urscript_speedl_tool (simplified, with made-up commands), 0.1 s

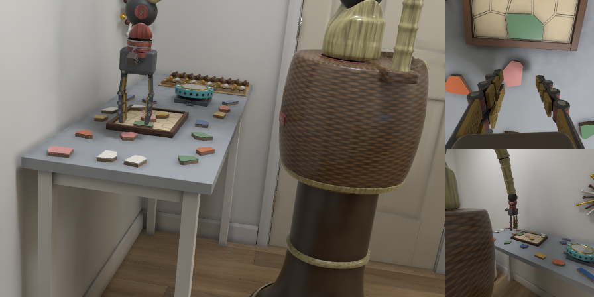R -198 391 1442, 0 100 0, 100 0 -2, 51. Base. Camera 457, 3 30 95, 99 -10 0

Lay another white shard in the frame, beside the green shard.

speedl(in_tool([-0.215, -0.028, -0.001, -0.03, 0.07, 0.20]), a=5)
rq_move(156)
set_base([0.000, 0.000, 0.00])
